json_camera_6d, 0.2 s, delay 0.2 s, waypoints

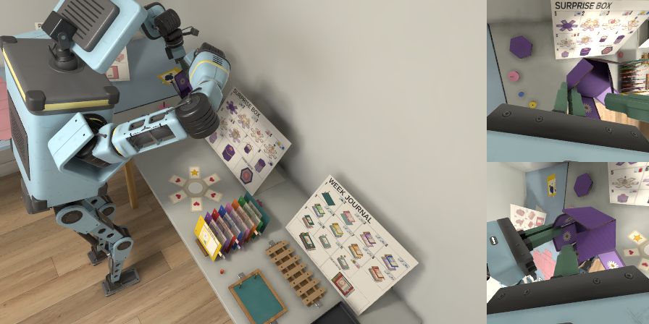R -203 -328 1365, -45 9 89, 62 75 24, 0. L -227 -361 1429, 20 65 74, 28 68 -68, 5. Base. Camera 1267, 13 -66 -74
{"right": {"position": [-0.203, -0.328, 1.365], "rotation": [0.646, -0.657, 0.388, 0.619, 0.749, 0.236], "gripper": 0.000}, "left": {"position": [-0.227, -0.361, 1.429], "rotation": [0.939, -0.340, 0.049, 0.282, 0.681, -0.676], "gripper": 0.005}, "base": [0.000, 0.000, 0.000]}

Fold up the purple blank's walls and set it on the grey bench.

{"right": {"position": [-0.203, -0.331, 1.362], "rotation": [0.646, -0.657, 0.388, 0.619, 0.749, 0.238], "gripper": 0.000}, "left": {"position": [-0.227, -0.361, 1.429], "rotation": [0.939, -0.340, 0.049, 0.282, 0.681, -0.676], "gripper": 0.000}, "base": [0.000, 0.000, 0.000]}
